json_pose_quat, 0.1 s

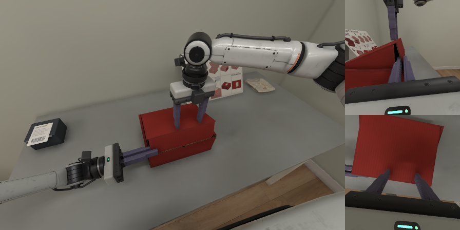R 459 -173 200, 0 1 -100, 6 -100 -1, 80. L 415 -29 134, 6 -100 0, -99 -6 11, 8. Base. Head -16 46. Camera 147 -22 586, 67 -19 -72, -28 -96 0
{"right": {"position": [0.459, -0.173, 0.200], "rotation": [0.004, -1.000, -0.028, 0.000], "gripper": 0.080}, "left": {"position": [0.415, -0.029, 0.134], "rotation": [0.514, 0.541, -0.454, 0.486], "gripper": 0.008}, "base": [0.000, 0.000, 0.000], "head": [-0.280, 0.801]}

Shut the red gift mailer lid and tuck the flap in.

{"right": {"position": [0.459, -0.174, 0.200], "rotation": [0.003, -1.000, -0.029, 0.001]}, "left": {"position": [0.414, -0.019, 0.134], "rotation": [0.514, 0.542, -0.455, 0.485], "gripper": 0.009}}
